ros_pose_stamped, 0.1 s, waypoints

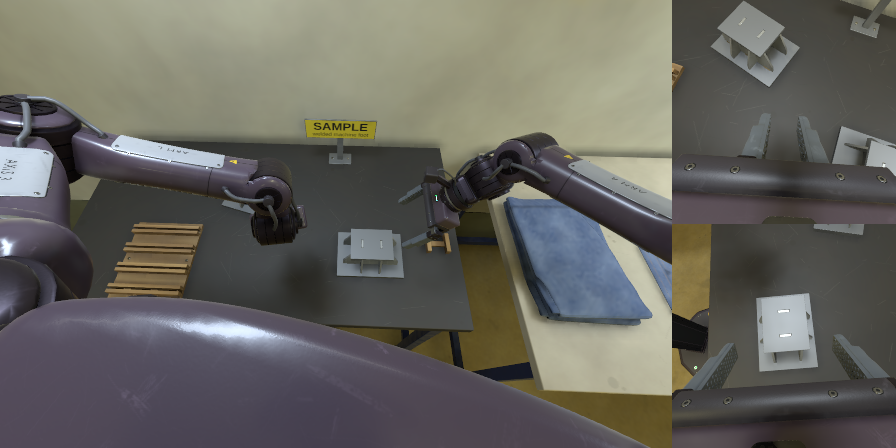R 509 -35 1023, -14 56 -82, 97 26 1, 110. L 434 254 1017, 50 29 -82, 50 -87 0, 30. Base. Camera 121 20 1625, 48 15 -87, 29 -96 0
right_pose: {position: {x: 0.5087, y: -0.0352, z: 1.0233}, orientation: {x: -0.581, y: -0.757, z: -0.187, w: 0.235}}
right_gripper: {position: 0.1096}
left_pose: {position: {x: 0.4342, y: 0.2544, z: 1.0171}, orientation: {x: -0.922, y: -0.244, z: -0.291, w: 0.079}}
left_gripper: {position: 0.0298}
base: {forward: 0.0000, left: 0.0000, turn_left: 0.000}

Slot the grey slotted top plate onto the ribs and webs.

right_pose: {position: {x: 0.5100, y: -0.0411, z: 1.0375}, orientation: {x: -0.582, y: -0.756, z: -0.187, w: 0.233}}
left_pose: {position: {x: 0.4344, y: 0.2548, z: 1.0169}, orientation: {x: -0.922, y: -0.243, z: -0.290, w: 0.079}}
base: {forward: 0.0000, left: -0.0002, turn_left: 0.000}
